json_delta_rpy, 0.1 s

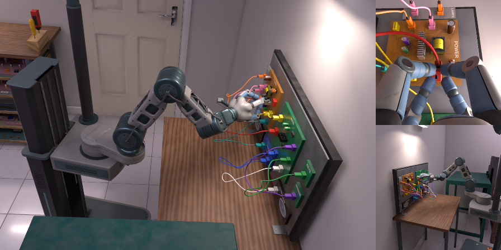R 684 245 332, 61 79 -2, 57 -43 70, 18, tips 0 -17 155, 16 0 155, 0 20 158, -20 0 158. Base. Camera 528 -918 1068, -9 78 -62, 98 18 9

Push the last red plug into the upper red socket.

{"arm": {"position": {"x": 1.3, "y": 1.6, "z": -1.2}, "rotation": {"roll": 0.3, "pitch": -0.2, "yaw": 0.4}, "grip": 0.02}}
